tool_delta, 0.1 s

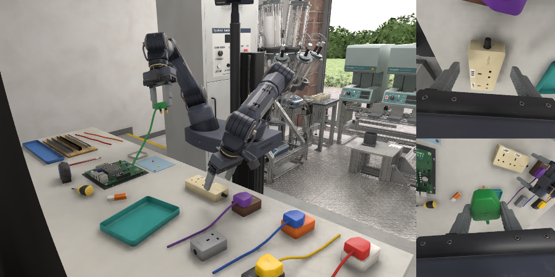R -166 214 1033, 8 91 -40, 92 -22 -32, 47. L 22 441 885, -29 91 29, -71 0 -70, 88. Camera 502, -1 32 95, 100 3 0

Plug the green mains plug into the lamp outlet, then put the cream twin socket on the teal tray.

R500500500500500500490 L503500509
